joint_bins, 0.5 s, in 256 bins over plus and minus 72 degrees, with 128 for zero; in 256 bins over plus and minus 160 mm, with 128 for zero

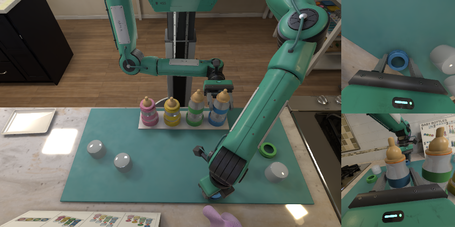R joints 18 -1 -84 89 -70 -84 -92, 455 144 107, 100 0 -4, 0 -100 0, 65. L joints 78 7 -117 45 -79 61 -112, 732 98 21, 0 1 -100, -50 87 0, 58. Torso joints 856. Base. Camera 905 -28 668, -60 -3 -80, -2 100 -2

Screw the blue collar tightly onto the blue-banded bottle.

128 128 128 128 128 128 128 116 131 130 128 134 128 129 131 115 128 128 128 128
